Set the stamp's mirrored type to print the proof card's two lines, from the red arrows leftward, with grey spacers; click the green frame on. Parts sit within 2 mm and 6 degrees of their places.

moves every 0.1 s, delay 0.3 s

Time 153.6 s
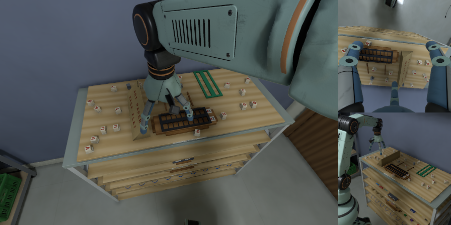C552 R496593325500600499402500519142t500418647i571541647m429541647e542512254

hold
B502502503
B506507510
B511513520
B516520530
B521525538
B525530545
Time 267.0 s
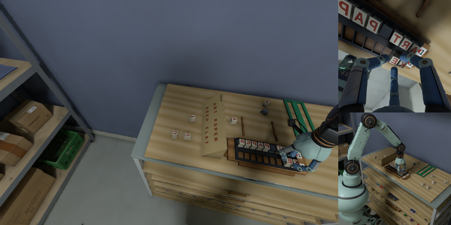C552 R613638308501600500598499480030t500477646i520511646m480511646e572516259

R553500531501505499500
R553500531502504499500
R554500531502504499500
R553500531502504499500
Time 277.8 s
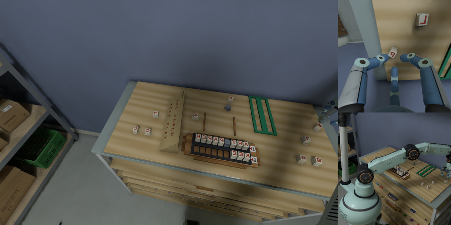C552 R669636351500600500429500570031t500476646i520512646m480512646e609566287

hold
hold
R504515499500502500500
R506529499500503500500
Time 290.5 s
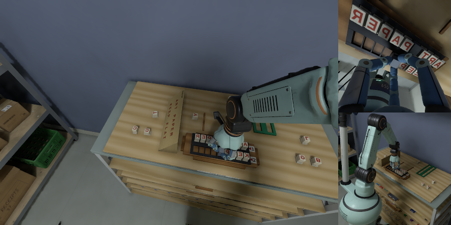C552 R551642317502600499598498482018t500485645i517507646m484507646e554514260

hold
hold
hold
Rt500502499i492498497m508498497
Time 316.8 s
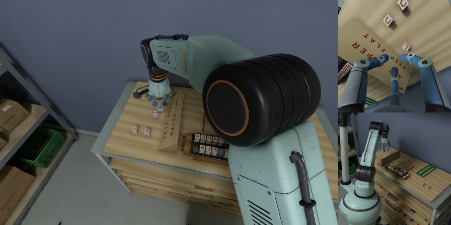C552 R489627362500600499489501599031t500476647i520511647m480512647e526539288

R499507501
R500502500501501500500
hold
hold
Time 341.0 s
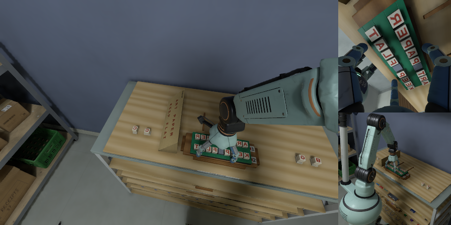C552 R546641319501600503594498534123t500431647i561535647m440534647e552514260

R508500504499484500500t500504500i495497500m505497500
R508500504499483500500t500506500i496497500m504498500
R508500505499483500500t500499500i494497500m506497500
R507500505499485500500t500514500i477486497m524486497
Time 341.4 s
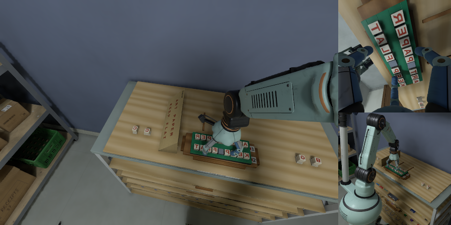C552 R548638321500600502586499551100t500440647i550529646m452528646e553513258

R505500503499488500500t500503500i499500500m500500501
R504500502500491500500i499500500m499500500
R503500502500494500500t500497500i511506501m488507501
R502502501500497500500
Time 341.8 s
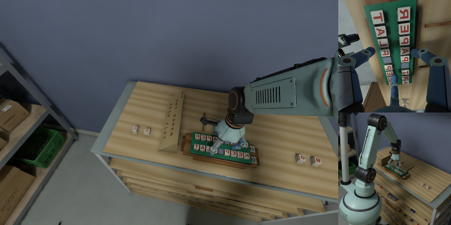C552 R551638323500600500572500569075t500448647i537521646m464521646e554514260

R501505500
R500507500
R500508500
R500506500
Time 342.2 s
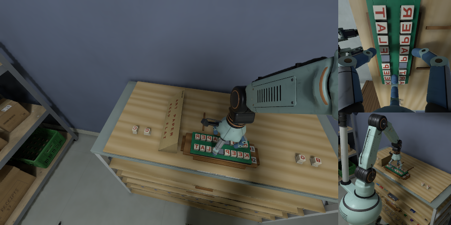C552 R552639323499600500566500575089t500447647i545526647m455526647e554514261

R500503500
hold
hold
hold
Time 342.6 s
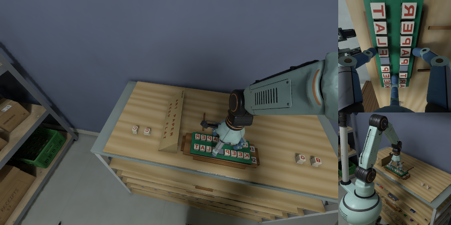C552 R552641323500600500566500575090t500447647i546526647m454527647e554515263

R500502500500499499500
R499505501
R499507501
R500507500
R500510500
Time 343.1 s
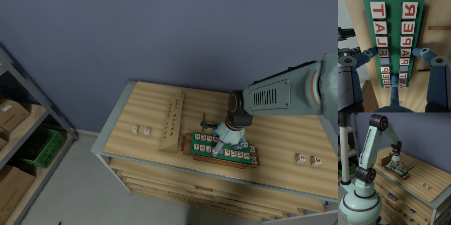C552 R552642323500600500566499576090t500447647i546526647m454527647e554515263

R500513500
R500515500
hold
R499515500i500501501
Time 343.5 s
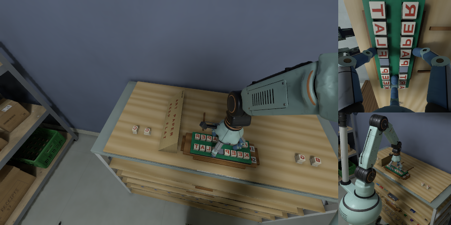C552 R552643324501600500565499576091t500447646i546526646m453526646e554516265

Rt500501501m501501502
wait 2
R500500500i500501502m502500502
R500483500t500495501i505503502m497503502
R500460499t500482500i516509500m485509500
R499444496500500500500t500479499i518510499m482510499
R498446492t500484499
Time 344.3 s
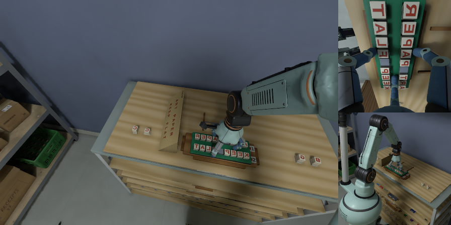C552 R552642323501600500565500576091t500447647i546527647m454527647e554516264

R497456489i506503499
R497472485
R497484484
R498494489
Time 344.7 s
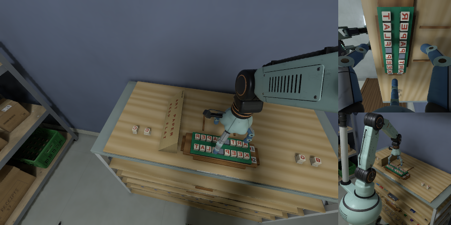C552 R552622322501600500565499576129t500427647i563537647m438536647e554510250

hold
hold
hold
hold
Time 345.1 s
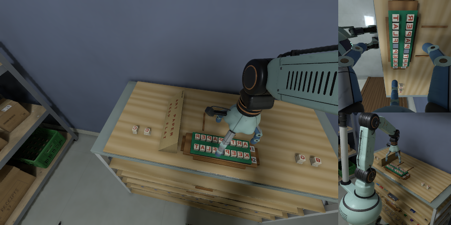C552 R551614316501600500565499576133t500425646i564537647m436537646e554507241

hold
hold
hold
hold
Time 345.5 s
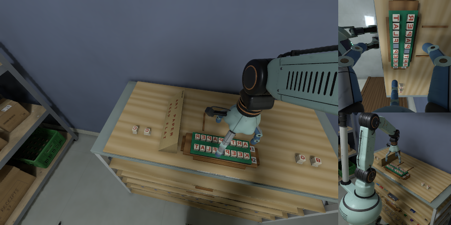C552 R551614316501600500565500576133t500425646i564537647m436537646e554507241

hold
hold
hold
hold
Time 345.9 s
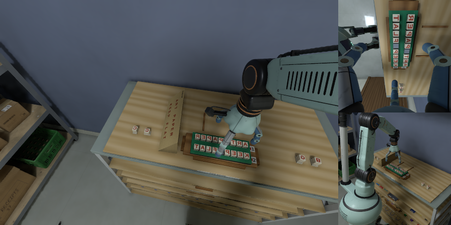C552 R551614316501600500565500576133t500425646i564537647m436537646e554507241

hold
hold
hold
hold
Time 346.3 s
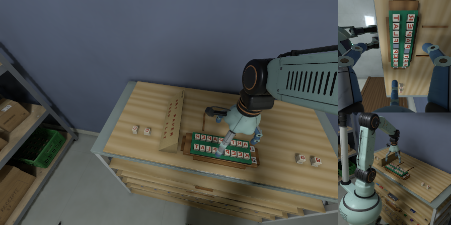C552 R551614316501600500565500576133t500425646i564537647m436537646e554507241

done
